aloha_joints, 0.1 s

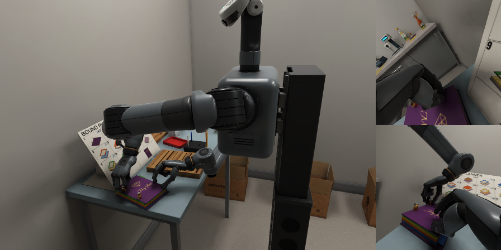R joints 7 43 -75 112 -65 -49 128, 392 31 57, 46 51 -73, 86 -5 50, 19, tips 17 30 123, 25 65 125, 6 65 125, -13 40 66. L joints 80 28 -96 71 -108 96 -32, 531 91 50, 0 0 -100, -7 -100 0, 4, tips 16 -37 123, 24 -54 124, 6 -60 125, -14 -42 57. Torso joints 732. Base. Camera -21 820 639, 31 -88 -35, -95 -31 -5
[1.399, 0.487, -1.677, 1.234, -1.888, 1.668, -0.556, 0.04, 0.016, -0.037, 0.123, 0.024, -0.054, 0.124, 0.006, -0.060, 0.125, -0.014, -0.042, 0.057, 0.130, 0.746, -1.302, 1.962, -1.133, -0.862, 2.236, 0.20, 0.017, 0.030, 0.123, 0.025, 0.065, 0.125, 0.006, 0.065, 0.125, -0.013, 0.040, 0.066, 0.732, 0.000, 0.000, 0.000]

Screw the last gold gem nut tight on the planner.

[1.400, 0.485, -1.676, 1.230, -1.889, 1.665, -0.563, 0.00, 0.016, -0.036, 0.123, 0.024, -0.055, 0.124, 0.006, -0.061, 0.125, -0.013, -0.042, 0.057, 0.134, 0.743, -1.302, 1.934, -1.140, -0.858, 2.247, 0.34, 0.006, 0.016, 0.124, 0.025, 0.065, 0.125, 0.006, 0.065, 0.125, -0.013, 0.040, 0.067, 0.731, 0.000, 0.000, 0.000]
